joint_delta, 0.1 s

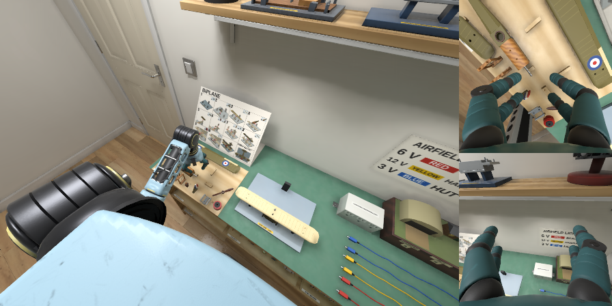R joints 17 55 32 144 -115 85 -62, 444 -305 588, 94 18 -29, 17 -98 -5, 112, tips 19 -66 131, 19 66 131, -19 66 131, -19 -66 131. L joints -8 16 16 112 14 -103 131, 371 393 111, 7 9 -99, 78 -62 0, 42, tips 19 29 131, 19 -29 131, -19 -29 131, -19 29 131. Torso joints 856. Base. Head 33 52. Camera 115 40 729, 52 34 -79, 54 -84 0

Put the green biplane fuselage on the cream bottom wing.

L521492543470475495556501t500500500i500500500m500500500r500500500
